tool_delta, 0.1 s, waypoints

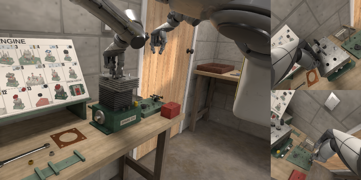R 117 70 929, 0 100 0, -73 0 69, 11, tips 15 31 134, 17 70 135, 7 47 80, -11 44 71. L -77 166 750, 1 100 0, 65 0 -76, 1, tips 16 -38 134, 17 -62 136, 6 -48 73, -11 -44 64. Base. Camera 422, 2 29 96, 100 -6 0

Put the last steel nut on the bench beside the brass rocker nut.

R499500500500500500499t500501500i500500500m500500500r500500500 L501501502500499474499t502487496i502511496m500500500r500499498 B500499500
